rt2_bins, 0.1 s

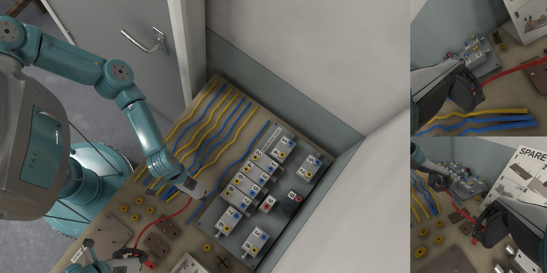R 381 -249 107, 1 46 -89, 98 -16 -7, 0, tips 17 41 106, 18 56 108, 7 45 63. L 538 -65 46, -5 -5 -100, -94 34 3, 0, tips 18 -41 105, 18 -57 108, 6 -45 63. Base. Camera 609 -228 1406, -3 26 -97, 100 8 -1

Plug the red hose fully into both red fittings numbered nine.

0 130 134 133 139 124 137 255 128 128 128 128 128 128 128 128 128 130 130 130 125 130 135 255 128 128 128 128 128 128 128 128 128 128 128 128
